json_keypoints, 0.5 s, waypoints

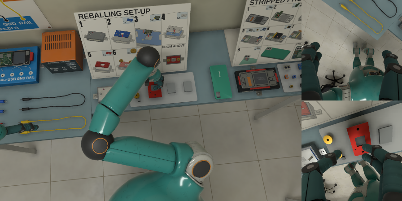R 441 -284 80, 1 1 -100, -68 -74 -1, 43, tips 0 -31 145, 12 30 147, -12 30 147. L 469 194 274, 0 0 -100, 0 -100 0, 126, tips 0 75 145, 12 -74 147, -12 -74 147. Base. Camera 162 -96 987, 23 -16 -96, -58 -81 0
{"right": {"points": [439.6, -284.6, 200.1, 462.2, -260.6, 80.5, 419.3, -307.2, 79.8], "thumb": [0.0, -30.7, 145.4], "index": [11.5, 29.7, 146.6], "middle": [-11.5, 29.6, 146.8]}, "left": {"points": [468.8, 194.1, 393.5, 468.8, 120.9, 273.6, 468.6, 267.0, 273.4], "thumb": [0.0, 75.1, 145.4], "index": [11.5, -74.1, 146.5], "middle": [-11.5, -74.1, 146.5]}, "base": [0.0, 0.0, 0.000]}

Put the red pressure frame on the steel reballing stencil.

{"right": {"points": [426.6, -309.7, 179.5, 444.2, -282.1, 59.7, 411.6, -337.0, 59.3], "thumb": [0.0, -31.0, 145.5], "index": [11.5, 29.7, 146.2], "middle": [-11.5, 29.9, 146.7]}, "left": {"points": [468.5, 194.0, 393.9, 468.5, 120.9, 274.0, 468.4, 267.0, 273.9]}}
